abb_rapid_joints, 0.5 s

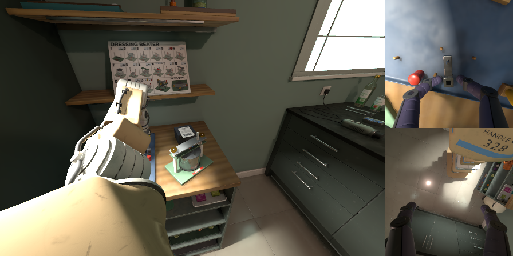R joints 170 19 -118 103 -84 71 68, 256 -203 425, 0 0 -100, 0 100 0, 126, tips 0 -74 146, 0 74 147. L joints 125 68 130 56 24 44 33, 143 771 23, 0 0 -100, -2 100 0, 29, tips 0 24 146, 0 -22 146. Torso joints 534. Base. Head 61 31. Camera 61 82 567, 42 75 -52, 87 -49 0
T_ROB_R: MoveAbsJ [169.7,19.1,-118.5,103.5,-84.2,71.1,67.7], vmax, fine, tool0;
T_ROB_R: g_MoveTo 126.1;
T_ROB_R: Set_thumb [0.0,-74.4,146.1];
T_ROB_R: Set_index [0.0,73.7,146.7];
T_ROB_L: MoveAbsJ [125.0,68.4,130.3,55.7,24.3,43.9,32.9], vmax, fine, tool0;
T_ROB_L: g_MoveTo 28.8;
T_ROB_L: Set_thumb [0.0,23.6,145.9];
T_ROB_L: Set_index [0.0,-21.8,146.0];
Set_torso [534.0];
Set_base [0.0,0.0,0.0];
Set_head [60.7,31.1];

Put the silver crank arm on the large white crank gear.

T_ROB_R: MoveAbsJ [169.6,19.0,-118.5,103.4,-84.2,71.1,67.7], vmax, fine, tool0;
T_ROB_R: Set_index [0.0,73.6,146.8];
T_ROB_L: MoveAbsJ [125.0,68.4,130.3,55.8,24.3,43.8,32.8], vmax, fine, tool0;
T_ROB_L: g_MoveTo 1.9;
T_ROB_L: Set_thumb [0.0,12.7,145.9];
T_ROB_L: Set_index [0.0,-13.1,146.6];
Set_head [60.8,30.9];
